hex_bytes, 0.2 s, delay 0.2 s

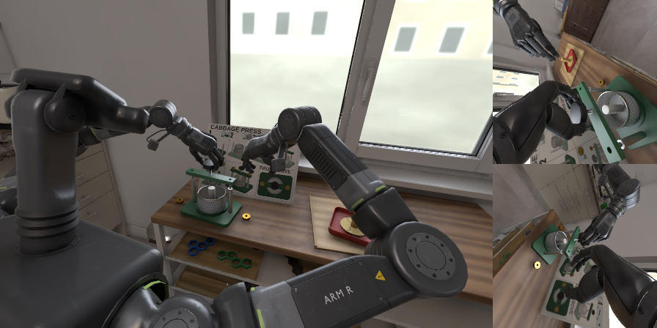R 53 297 590, 19 86 47, -92 0 39, 43, tips 15 18 124, 24 75 125, 7 76 125, -10 40 66, -21 40 59. L -117 336 703, 18 87 45, -92 -1 38, 43, tips 15 -16 124, 24 -75 125, 7 -74 125, -10 -43 56, -22 -42 51. Base. Camera 539, 1 43 90, 100 -3 0

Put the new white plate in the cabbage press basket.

8008008008008008008DB80080080080080080080080080080080080080080080081A802833800800800B4E800800800800800800800800800800800800800800800800800800
